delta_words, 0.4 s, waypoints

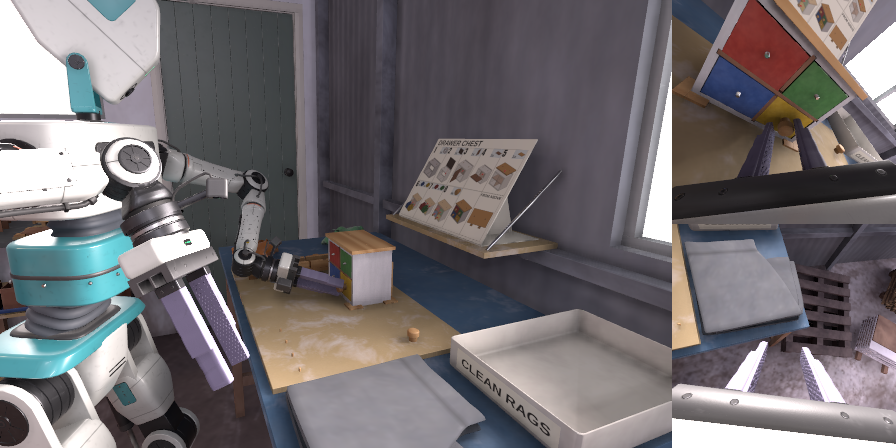R -130 265 414, 44 88 -16, -5 -15 -99, 55. L 2 397 978, 96 28 2, 23 -76 -61, 33. Base. Camera 448, 0 22 98, 100 0 0

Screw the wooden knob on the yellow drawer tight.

R right 0 tipaway 0 L up 1 near 2 tipnear 2 tipright 1 close 12 B500500500
